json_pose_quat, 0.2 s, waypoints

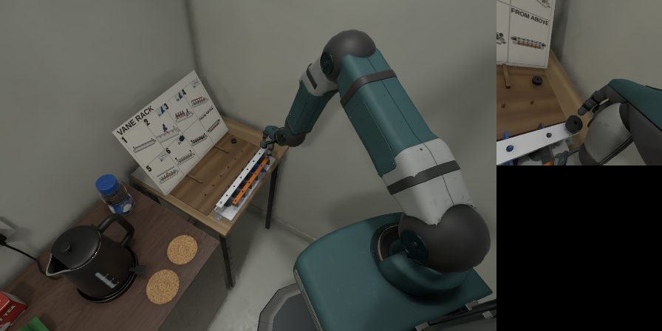R 649 45 83, 12 18 -98, 98 -20 8, 44, tips 15 6 125, 15 87 125, 6 43 74. Base. Camera -9 342 878, 59 -20 -79, -32 -95 0
{"arm": {"position": [0.649, 0.045, 0.083], "rotation": [0.034, -0.769, -0.630, -0.103], "gripper": 0.044, "thumb": [0.015, 0.006, 0.125], "index": [0.015, 0.087, 0.125], "middle": [0.006, 0.043, 0.074]}, "base": [0.000, 0.000, 0.000]}

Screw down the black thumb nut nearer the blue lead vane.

{"arm": {"position": [0.646, 0.045, 0.084], "rotation": [0.018, -0.738, -0.672, -0.059]}}
